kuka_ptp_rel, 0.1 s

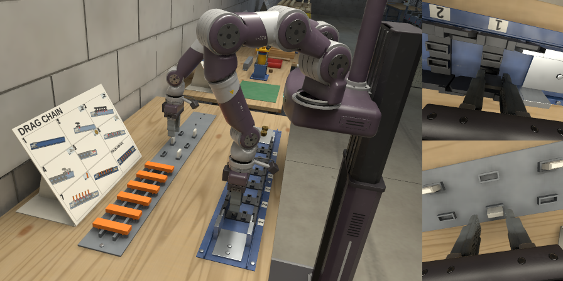R joints -13 73 16 52 0 38 14, 558 -70 62, 1 0 -100, 0 100 0, 42. L joints 36 60 21 126 0 -28 -36, 231 313 52, 1 0 -100, 0 100 0, 27. Torso joints 859. Base. Camera 136 1147 656, 19 -88 -44, -97 -25 7

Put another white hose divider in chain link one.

R: PTP_REL {A1 -0.19, A2 0.16, A3 -0.01, A4 -0.10, A5 0.00, A6 -0.05, A7 0.19}
L: PTP_REL {A1 -0.36, A2 0.18, A3 0.19, A4 -0.03, A5 0.01, A6 -0.34, A7 0.34}
L: GRIP(0.3)
